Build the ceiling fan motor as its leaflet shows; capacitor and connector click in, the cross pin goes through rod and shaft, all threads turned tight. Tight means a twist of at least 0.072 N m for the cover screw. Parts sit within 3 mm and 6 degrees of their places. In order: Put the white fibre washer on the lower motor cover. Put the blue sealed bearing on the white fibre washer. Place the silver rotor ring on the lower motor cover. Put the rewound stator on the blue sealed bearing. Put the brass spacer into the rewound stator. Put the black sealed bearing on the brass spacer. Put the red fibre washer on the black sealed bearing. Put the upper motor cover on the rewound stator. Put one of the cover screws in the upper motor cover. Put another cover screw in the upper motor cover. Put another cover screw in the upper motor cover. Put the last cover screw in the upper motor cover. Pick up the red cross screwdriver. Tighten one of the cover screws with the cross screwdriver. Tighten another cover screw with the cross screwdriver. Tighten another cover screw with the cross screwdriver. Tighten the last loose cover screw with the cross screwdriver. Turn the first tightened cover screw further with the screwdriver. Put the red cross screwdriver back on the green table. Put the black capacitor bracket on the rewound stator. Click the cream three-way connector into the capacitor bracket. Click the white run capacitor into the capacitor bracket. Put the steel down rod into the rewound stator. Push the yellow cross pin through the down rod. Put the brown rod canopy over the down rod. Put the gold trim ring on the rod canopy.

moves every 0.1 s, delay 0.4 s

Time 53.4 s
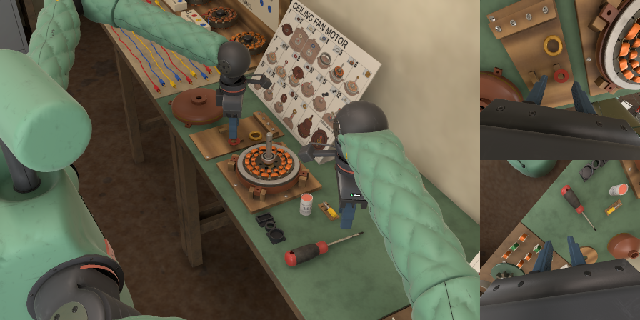C540 R549691436500600500506500600030e558642310 L495726551500600500494500400048e382654606

L500498499
L501498498
hold
L500498498
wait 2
L499504499
L499510498
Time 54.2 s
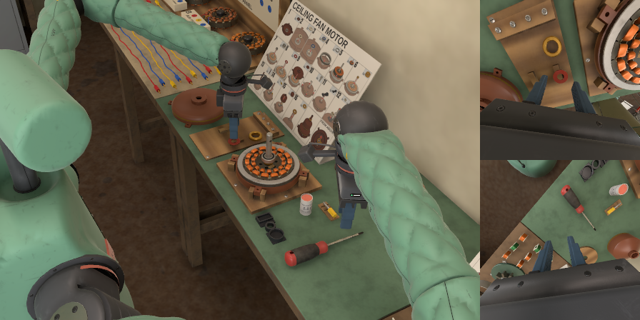C540 R549691436500600500506500600030e558642310 L495726550500600500494500400048e383654606

L499516498
L499518498
L499514498
L499507498501500500500
L499502498
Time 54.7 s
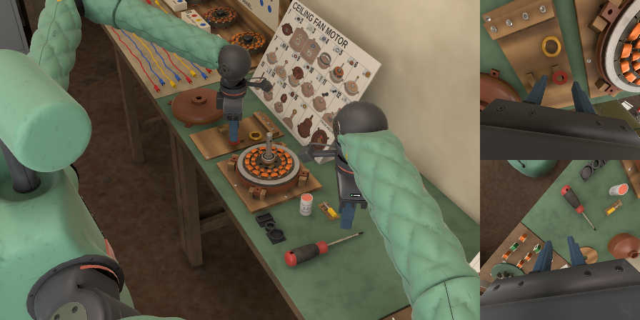C540 R549691436500600500506500600030e558642310 L495730550500600500494500400048e384655606

hold
hold
L500498500500500500484
hold
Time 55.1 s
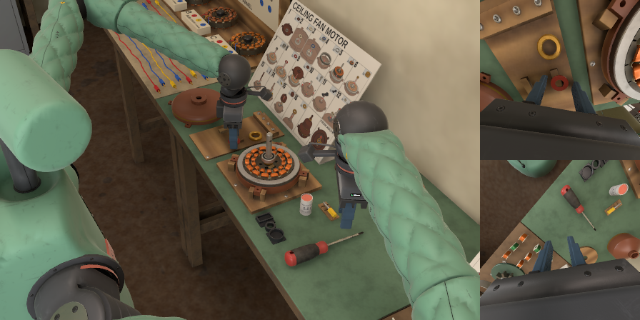C540 R549691436500600500506500600030e558642310 L495734550500600500494500400048e385657606

hold
L499499497
L499498497
L499493497
L501486495499501500500e505492499
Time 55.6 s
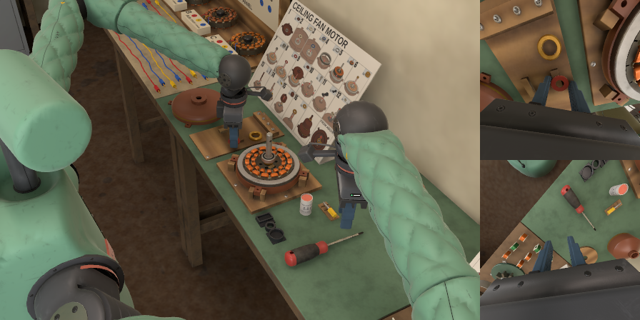C540 R549691436500600500506500600030e558642310 L495734550500600500494500400034e385657606

L505476489500505500500
L510469482500509500500
L515463477500512500500
L518459473500514500500e532475492
L518458471500514501500e533473491
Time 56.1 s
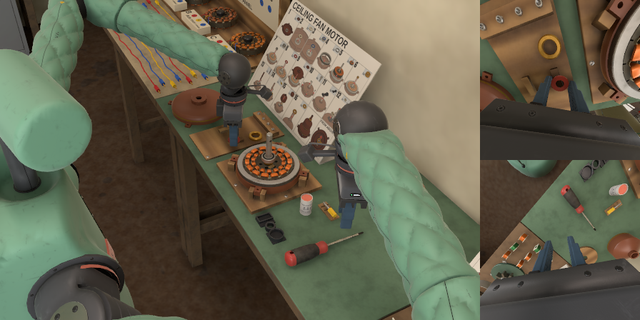C540 R549691436500600500506500600030e558642310 L496731549500600500493500400033e386654606

L519456470500514500500e534473489
L519458470500514500500e534476489
L519460469500514500500e535477488
L520466469499514500500e536479487
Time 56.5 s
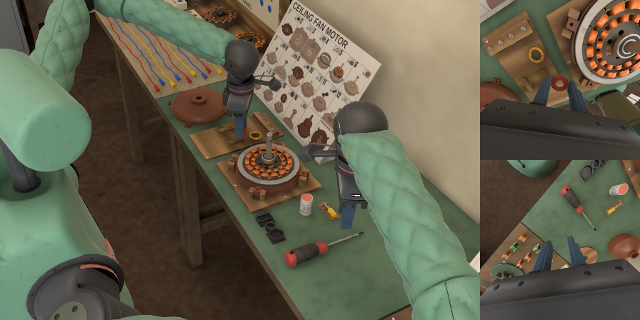C540 R549691436500600500506500600030e558642310 L502716540500600500476500403033e396645603

L519473471499512500500
L515482476500509500500
L511490481500507500500
L506496488
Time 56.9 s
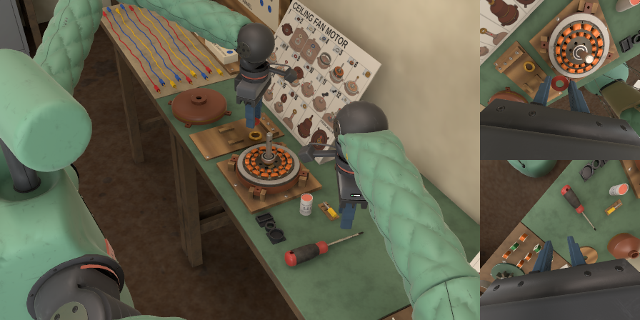C540 R549691435500600500506500600030e558642310 L510700527500600501457500410033e408634598

L503498494500502500500
hold
hold
hold
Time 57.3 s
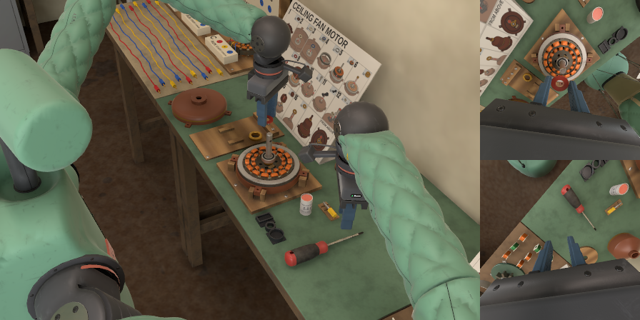C540 R549691435500600500506500600030e558642310 L516693518500600500446500416033e417631595

hold
hold
hold
hold
L498499501
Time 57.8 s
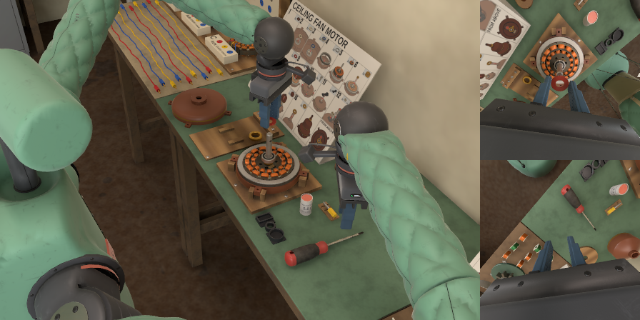C540 R549691435500600500506500600030e558642310 L517693517500600500445500417033e418630594

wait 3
L499505500
L499511500e506505500
L500516500e507507501
L500518499500500499500e507508502
R499498500 L500516499e507509502
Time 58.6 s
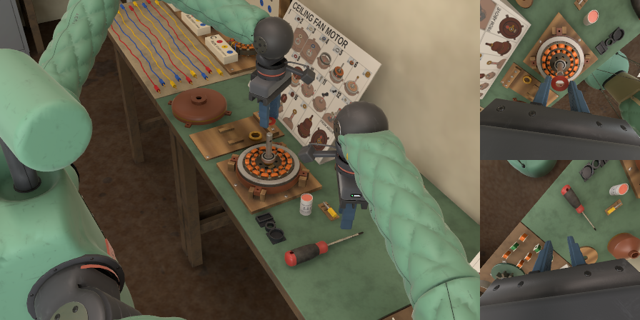C540 R549691435500600500506500600030e558642310 L516694517500600500445500417033e417631595

L499513500e506508502
L499515500e507509502
L499519500e508510502
L499527500e510513502
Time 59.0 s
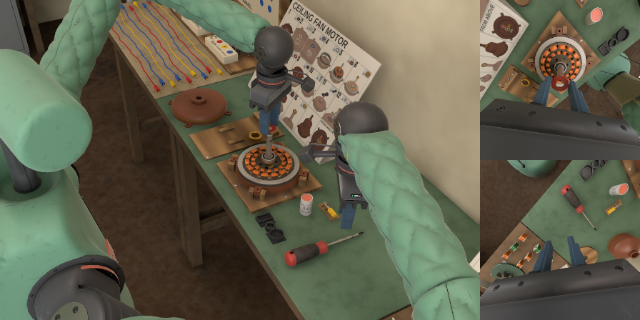C540 R549691435500600500506500600030e558642310 L517701517500600500445500417033e418633595

L499530500e510513502
L499527500
L499518500500500500497
L499511500
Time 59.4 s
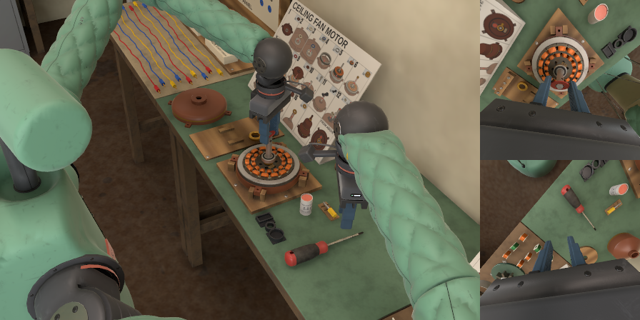C540 R549691435500600500506500600030e558642310 L517708517500600500445500416033e420636596

L499506500
hold
L499501500
hold
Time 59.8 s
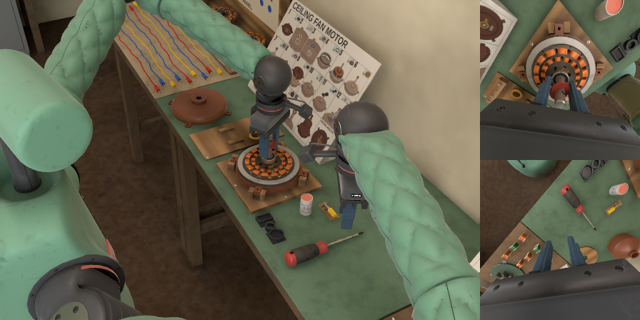C540 R549691435500600500506500600030e558642310 L517718517500600500445500416032e422640597

hold
hold
L499499500
hold
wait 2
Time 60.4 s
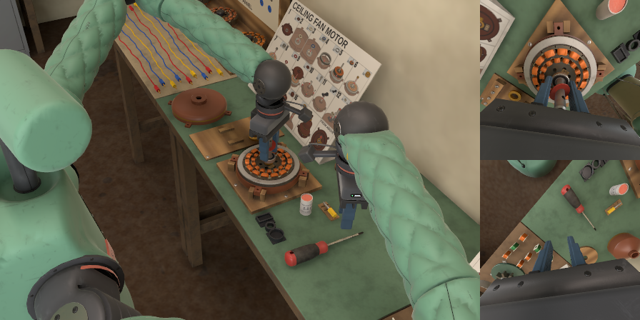C540 R549691435500600500506500600030e558642310 L517719517500600500445500416031e422640597

hold
L499498500500500500511
hold
hold
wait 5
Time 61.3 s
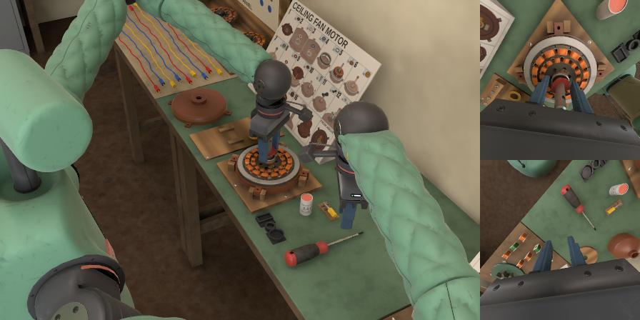C540 R549691435500600500506500600030e558642310 L517719517500600500445500416042e422640597

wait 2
L499493500
L499485500
L499472500
L499463499e497487496
L498460500e495485496
L497465503500499500500e494489497
L491479514500496500500e486499503
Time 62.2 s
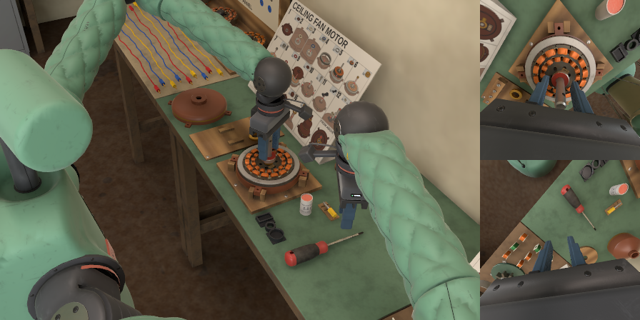C540 R549691435500600500506500600030e558642310 L517715517500600500445500416042e421638597

L484491525500493500520e476507508
L475499537500489500500e463514513
L471504543500487500500e456519514
L469508546500487500500e454522513
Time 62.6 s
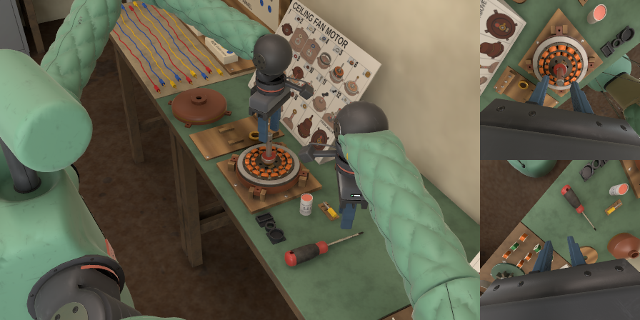C540 R549691435500600500506500600030e558642310 L516701518500600500446500416042e416634596

L469511546500487500500e454524511
L469512546500486500500e454525509
L471512544501486500500e458525507
L470512545501486500500e458527505
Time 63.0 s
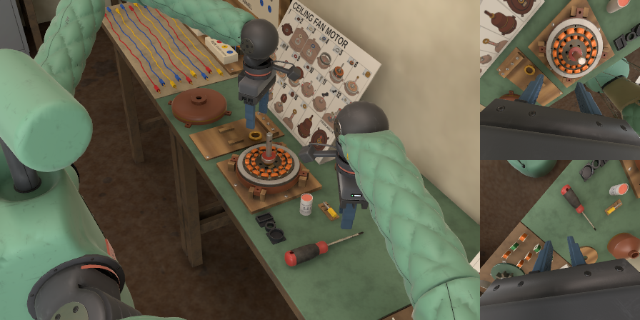C540 R549691435500600500506500600030e558642310 L507701533500600500460500409062e397640601

L470513545501487500500e459527503
L470514544500487500500e461528501
L471514544500486500500e464526499
L471515545500486500500e463527498
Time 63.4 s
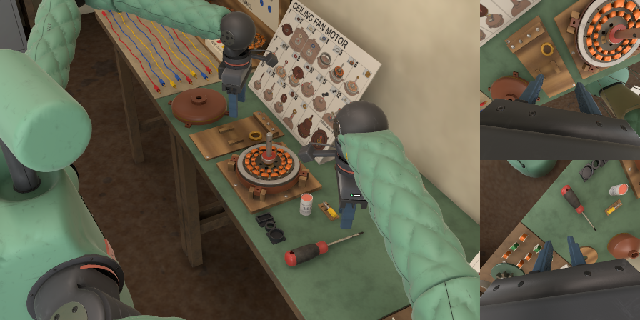C540 R549691436500600500506500600030e558642310 L495707553500600500478500402062e377651605

L472514543501487500500e468524496
L472513541501487501500
L475511537501488501500
L480508529500491500500
